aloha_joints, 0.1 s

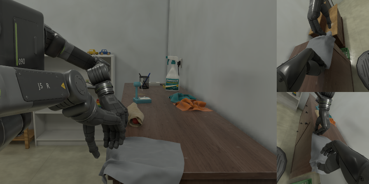R joints 65 65 -92 139 41 -39 27, 306 -109 850, 9 11 -99, 50 86 15, 34, tips 15 23 124, 21 71 125, 4 71 125, -12 72 121, -27 74 109. L joints 58 47 -84 133 38 -59 31, 317 58 821, 5 2 -100, -53 85 0, 0, tips 9 -42 124, 18 -48 125, 3 -49 126, -12 -47 122, -28 -49 109. Torso joints 278. Base. Camera 377 -670 1108, 4 98 -18, 100 -4 1
[1.009, 0.825, -1.474, 2.327, 0.660, -1.037, 0.540, 0.00, 0.009, -0.042, 0.124, 0.018, -0.048, 0.125, 0.003, -0.049, 0.126, -0.012, -0.047, 0.122, -0.028, -0.049, 0.109, 1.138, 1.141, -1.610, 2.431, 0.713, -0.683, 0.473, 0.35, 0.015, 0.023, 0.124, 0.021, 0.071, 0.125, 0.004, 0.071, 0.125, -0.012, 0.072, 0.121, -0.027, 0.074, 0.109, 0.278, 0.000, 0.000, 0.000]

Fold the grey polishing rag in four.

[1.008, 0.825, -1.474, 2.327, 0.660, -1.037, 0.541, 0.00, 0.017, -0.062, 0.116, 0.019, -0.036, 0.120, 0.004, -0.041, 0.123, -0.012, -0.048, 0.122, -0.028, -0.050, 0.109, 0.976, 1.203, -1.541, 2.496, 0.418, -0.686, 0.704, 0.35, 0.015, 0.022, 0.124, 0.021, 0.071, 0.125, 0.004, 0.071, 0.126, -0.012, 0.072, 0.121, -0.028, 0.074, 0.109, 0.278, 0.000, 0.000, 0.000]
